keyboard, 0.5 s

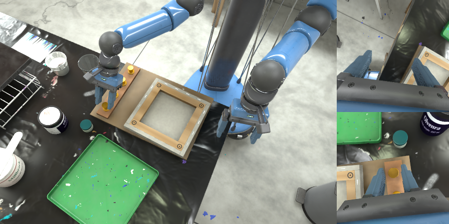R -197 774 423, -20 86 -47, -92 0 39, 39. L 236 675 266, -9 95 -31, -98 -4 18, 94. Camera 836, 4 89 45, 100 -4 0

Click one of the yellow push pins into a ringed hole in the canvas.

R> f12 s2
